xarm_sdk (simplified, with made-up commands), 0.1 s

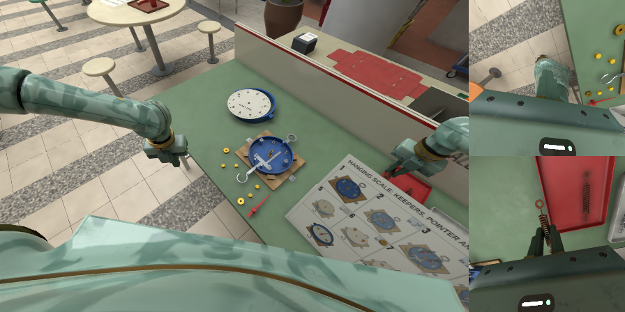R 466 -488 99, 1 0 -100, -65 -76 -1, 14. L 360 250 132, 0 0 -100, 26 -97 0, 0. Base. Head 9 58. Camera 111 11 634, 52 9 -85, 16 -99 0
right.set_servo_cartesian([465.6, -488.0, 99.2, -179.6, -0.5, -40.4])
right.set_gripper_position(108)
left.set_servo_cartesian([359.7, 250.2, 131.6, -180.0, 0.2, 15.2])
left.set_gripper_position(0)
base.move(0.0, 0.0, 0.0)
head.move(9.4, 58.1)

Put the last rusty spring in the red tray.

right.set_servo_cartesian([449.0, -532.5, 94.7, -179.8, -0.6, -40.4])
right.set_gripper_position(55)
left.set_servo_cartesian([359.7, 250.3, 131.5, -180.0, 0.2, 15.2])
base.move(0.0, -0.3, 0.0)
head.move(9.4, 58.0)
